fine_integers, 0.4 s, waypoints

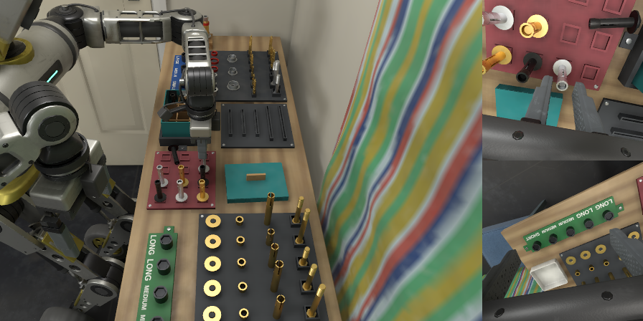R 342 -306 270, 0 0 -100, 0 100 0, 110. L 430 60 80, 0 0 -100, -20 98 0, 26. Base. Camera 619 -617 777, -9 68 -72, 99 17 4
34165,-30639,27031,-8,-31412,-3,11000,42960,6035,8050,3232,-31205,44,2586,0,0,0

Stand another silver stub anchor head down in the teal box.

34157,-30650,27033,-7,-31413,-4,11000,43016,6051,6804,3234,-31222,52,2586,-15,1,-1
